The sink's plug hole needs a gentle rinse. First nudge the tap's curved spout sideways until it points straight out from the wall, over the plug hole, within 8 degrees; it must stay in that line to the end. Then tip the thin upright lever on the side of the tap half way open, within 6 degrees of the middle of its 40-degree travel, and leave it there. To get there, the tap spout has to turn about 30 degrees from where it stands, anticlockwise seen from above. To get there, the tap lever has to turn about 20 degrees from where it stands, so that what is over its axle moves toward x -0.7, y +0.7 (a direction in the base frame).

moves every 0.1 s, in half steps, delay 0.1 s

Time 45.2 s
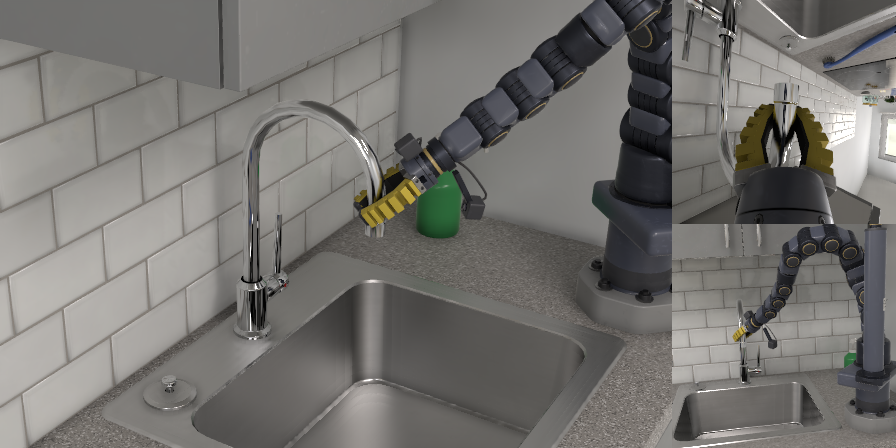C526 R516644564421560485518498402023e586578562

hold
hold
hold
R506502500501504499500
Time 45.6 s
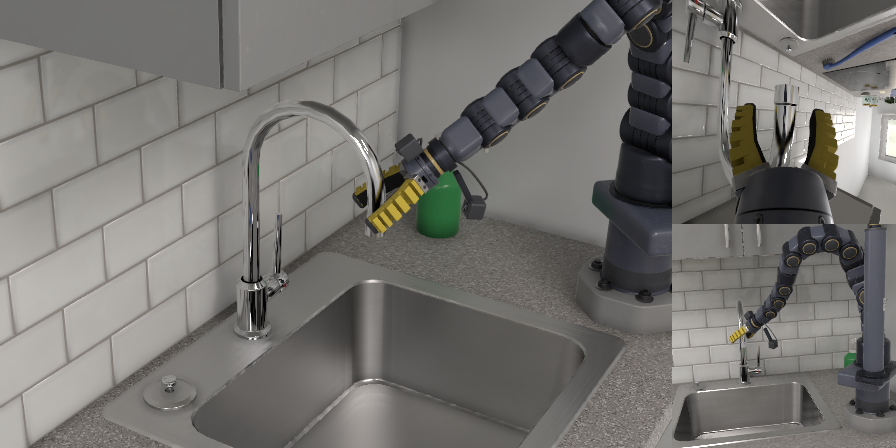C526 R516644564421560485517498402057e586578563

R511508502503508494500
R520524502502512489500
R524544506504516487500
R521564519504522487500
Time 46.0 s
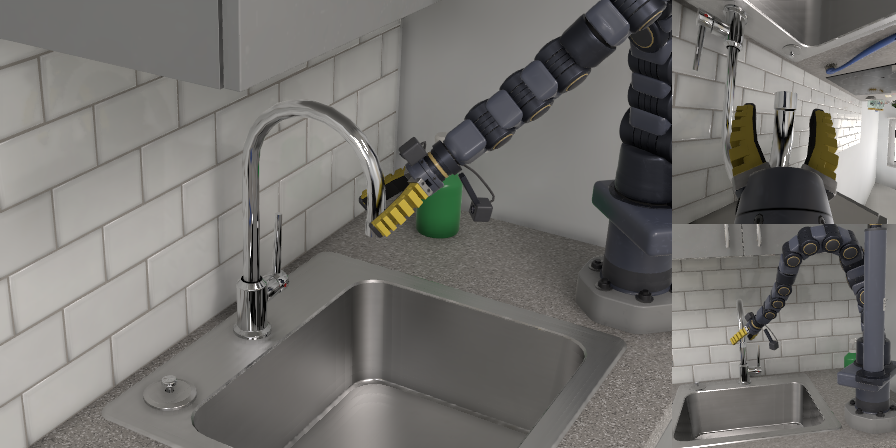C526 R518646565423564490512499401057e588578561

R510576533502524489500
R488568554502522491500
R465548571498520496475
R447526579497516500500e429526530
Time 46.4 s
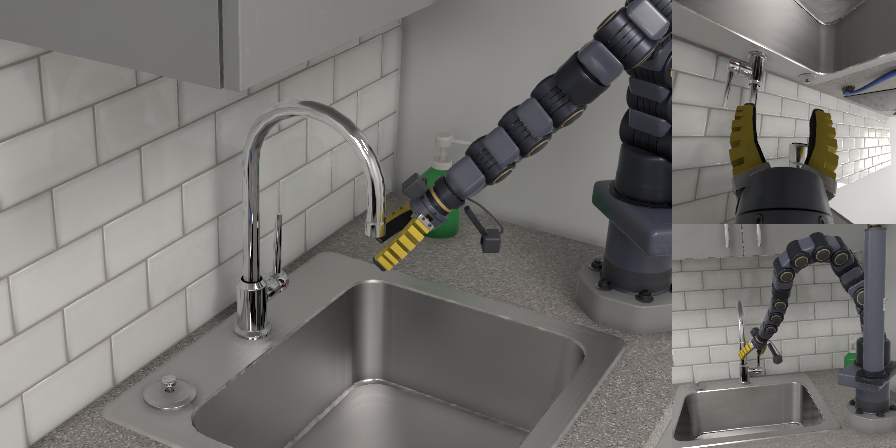C526 R520660572428570504496501400057e583588556

R440506581499512504500e433516541
R437494578498510509500
R435490571496510510500
R435488565496508510500
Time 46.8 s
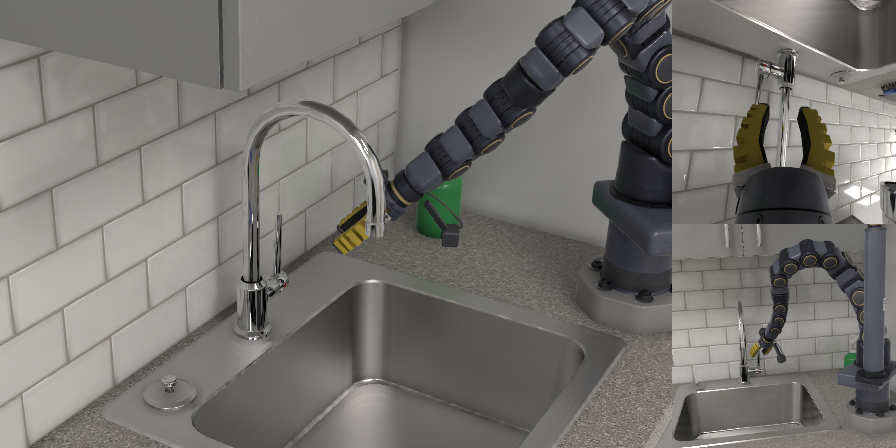C526 R508663589427568510485498401033e568592565

R438490560496508513500
R443502542498508514500
R450518525498506511500
R458524513
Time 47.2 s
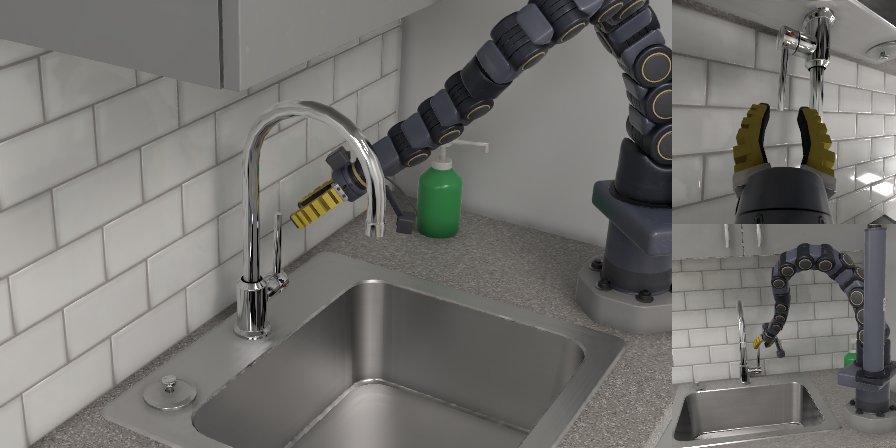C526 R494662601422561513479495402033e558595574

R462524506499500504500
R472522504
R480516504e481510515
R490508502
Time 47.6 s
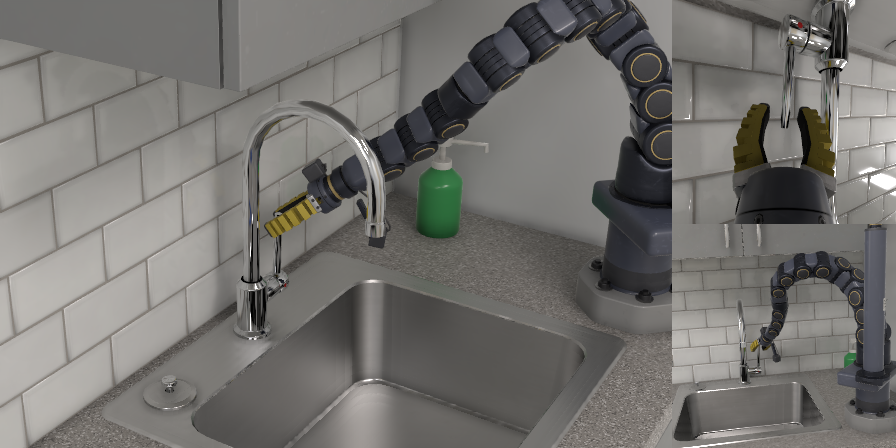C526 R486667604420559514478493403033e552602577

hold
hold
R500500500499500499466
R499500501
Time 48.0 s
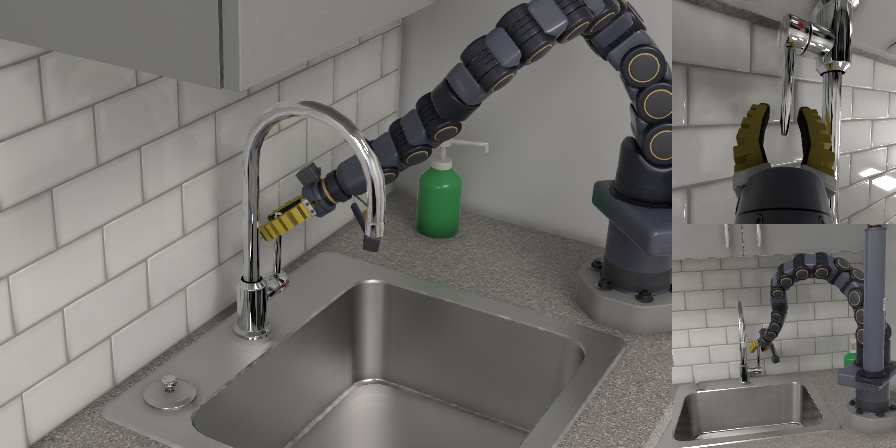C526 R485668604420559513479493403033e551602579

R499500501500500500500
hold
hold
hold
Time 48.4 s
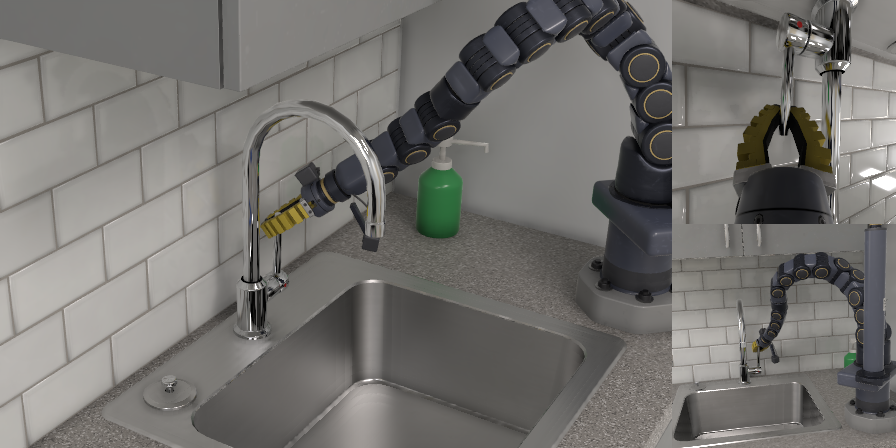C526 R484668604420559513479493403004e550602579

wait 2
R504500498501500499500
R510500495506498497500
R517502491507494495500
R521502486508490494500
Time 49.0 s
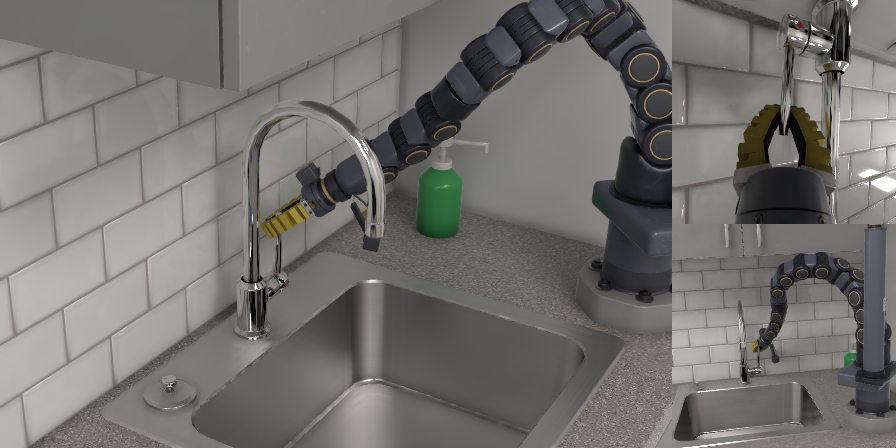C526 R485668603421559514479495402004e551602578

R522502485512490492500
R522504485514488491500
R518504486511490494500
R512502490508492497500
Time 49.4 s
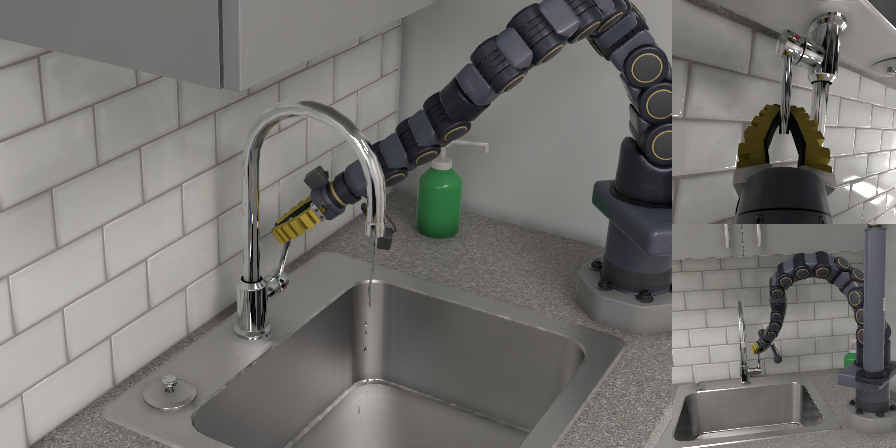C526 R489668601423562513486503401003e553601575

R508500494506494497500
R504500496503496497526
hold
hold
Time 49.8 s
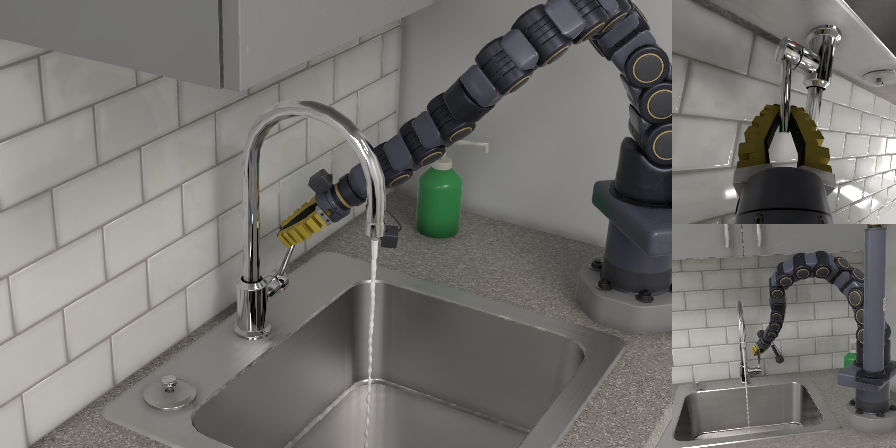C526 R490669600424563513490508401008e554601574

hold
hold
R501500499
hold
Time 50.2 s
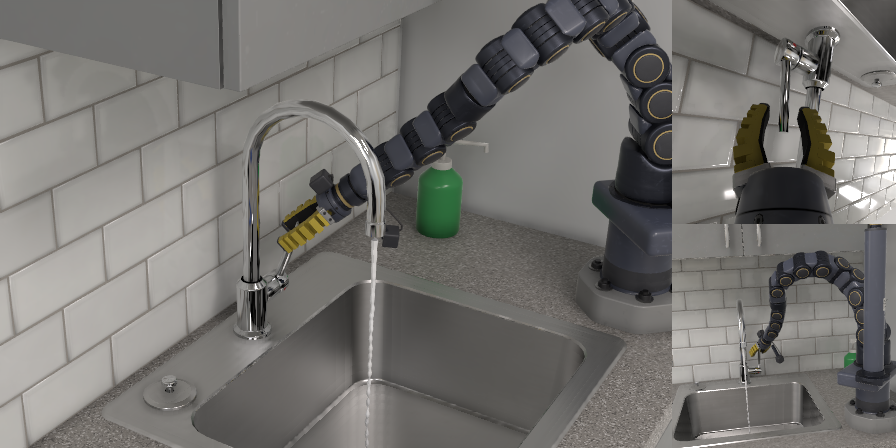C526 R490669599424564513490508401033e555601574

hold
hold
hold
R500500500501496501500
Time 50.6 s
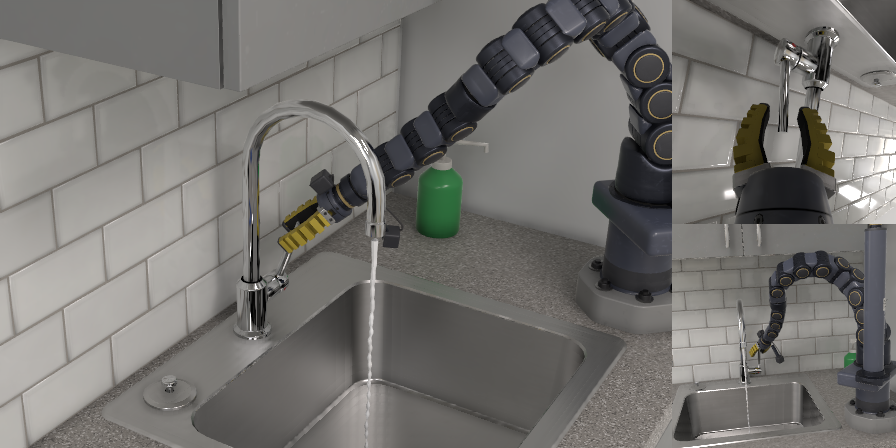C526 R491669599424564513490508401033e555601574

R503496500503492500500
R514486499503492500500
R527476497503496500523
R541464497
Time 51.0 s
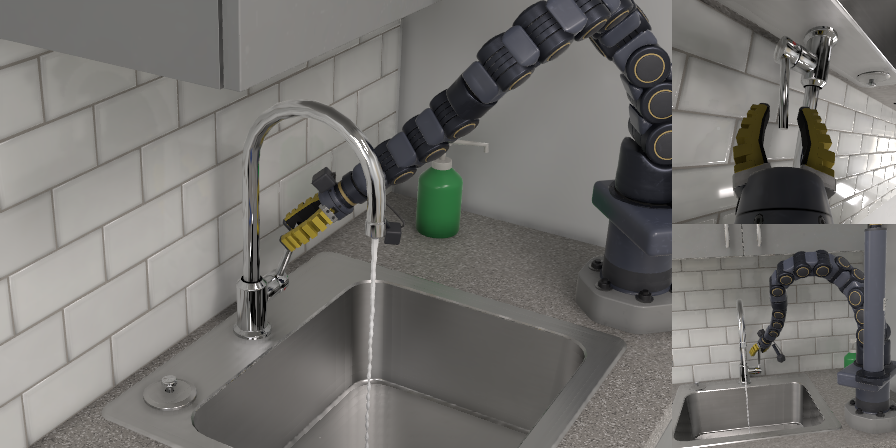C526 R493667599423563510495509401033e557598573

R548456492500500500540
R546452494499500501530
R542456492499500501514
R531466496500502500500
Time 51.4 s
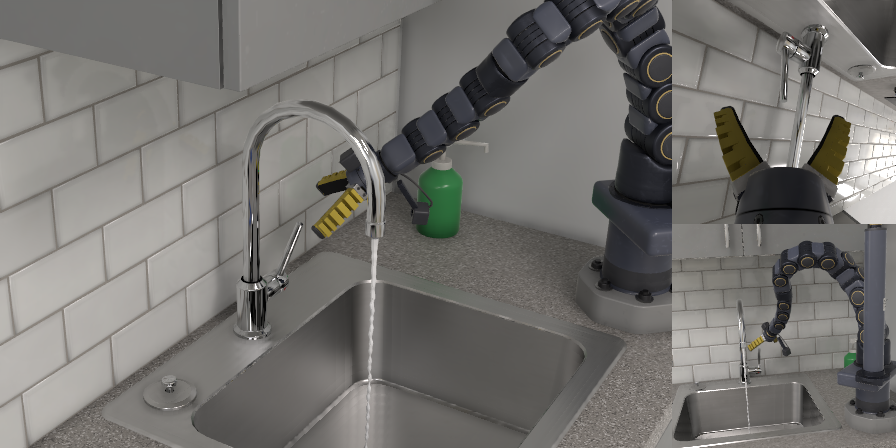C526 R501658598423563510495509401084e564591571

R520478496
R510488498
hold
hold
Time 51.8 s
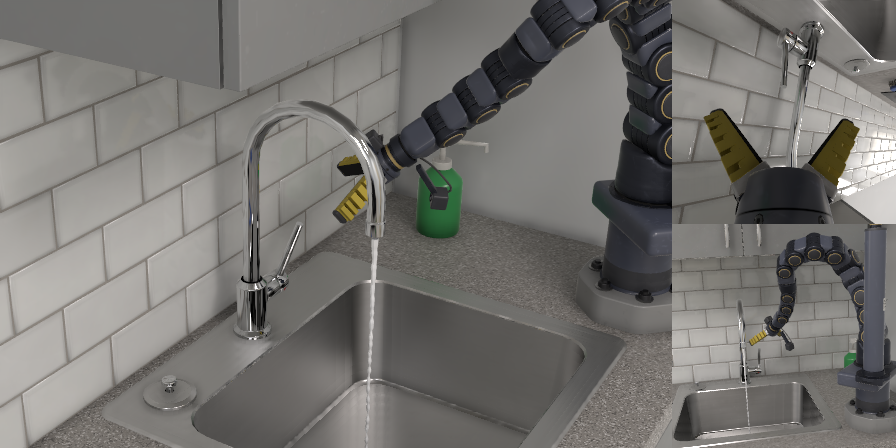C526 R506653597423563510494509401088e569586571

hold
hold
hold
hold
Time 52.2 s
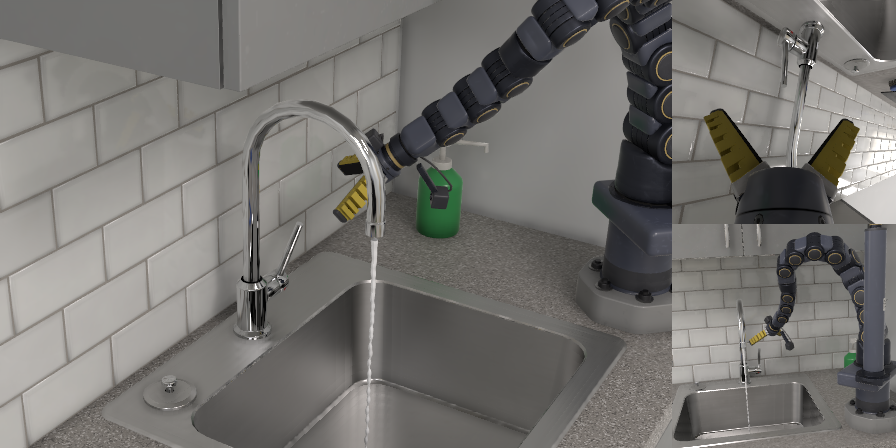C526 R506653597423563510494509401088e569586571

hold
hold
hold
hold
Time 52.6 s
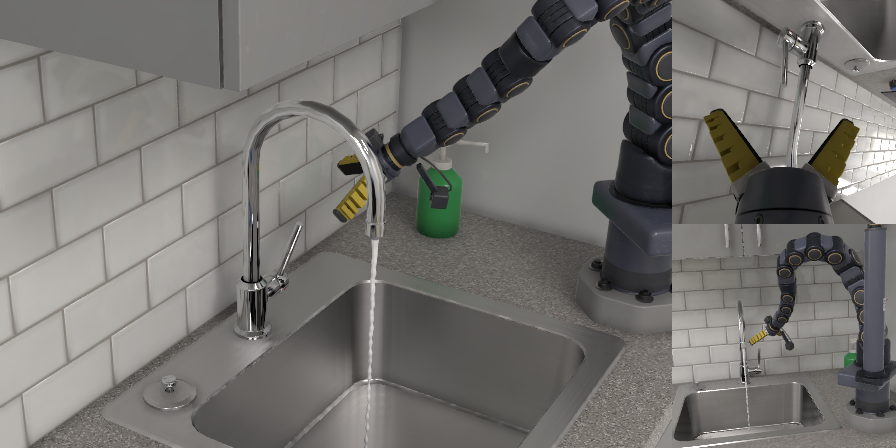C526 R506653597423563510494509401088e569586571

hold
hold
hold
hold
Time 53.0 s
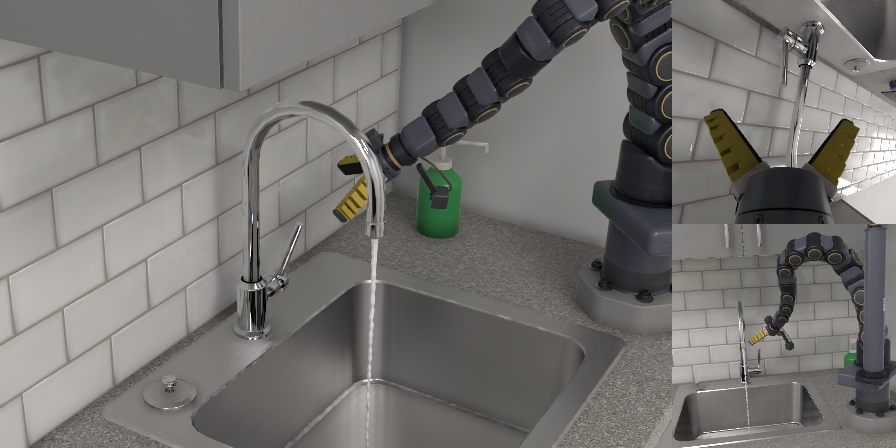C526 R506653597423563510494509401088e569586571

hold
hold
hold
hold
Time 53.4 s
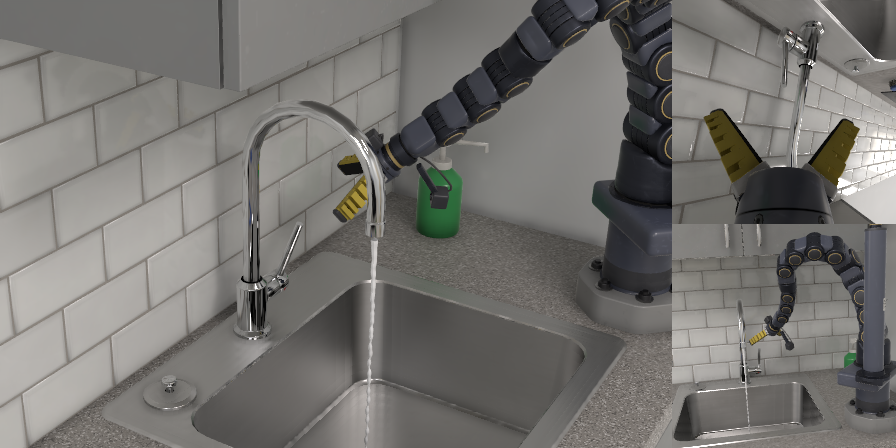C526 R506653597423563510494509401088e569586571

done
